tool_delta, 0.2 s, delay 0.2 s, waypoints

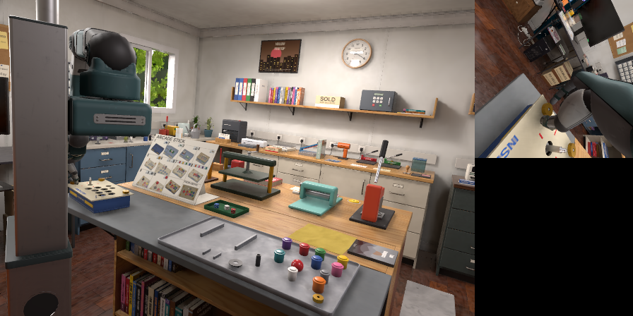R -667 374 1297, 14 96 26, -82 -3 57, 17, tips 15 25 124, 15 69 126, 6 43 74. Base. Camera 452, 1 16 99, 100 -9 0

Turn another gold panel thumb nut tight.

R500501502500500500501t500499500i500500500m500500499 B500500500
